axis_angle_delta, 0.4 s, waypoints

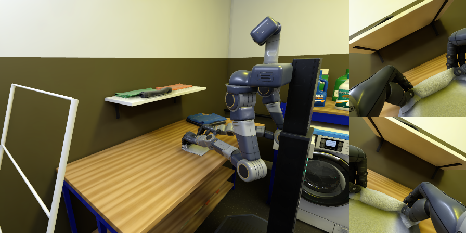R 478 -71 843, 63 23 -74, 77 -6 64, 2, tips 16 35 125, 23 52 126, 3 52 127, -12 48 122, -28 49 110. L 477 73 842, 63 -23 -74, -77 -6 -64, 0, tips 16 -35 124, 21 -50 126, 4 -50 127, -12 -47 122, -28 -49 109. Base. Camera -224 986 1354, 64 -72 -28, -75 -66 -3

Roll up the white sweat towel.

right position: -1.7 0.0 -0.2; rotation: -0.32 0.94 0.11 1.0; gripper: 0.0; thumb: 0.2 3.2 -1.4; index: -0.4 -2.1 -1.0; middle: 0.2 -1.0 -0.6; ring: 0.0 -0.1 0.0; little: 0.0 0.0 0.0
left position: -1.7 0.1 -0.3; rotation: 0.17 0.98 0.11 1.1; thumb: 0.3 -2.9 -1.2; index: -0.2 1.8 -0.8; middle: 0.1 1.0 -0.5; ring: 0.0 0.0 -0.1
base: 0.0 0.0 0.0
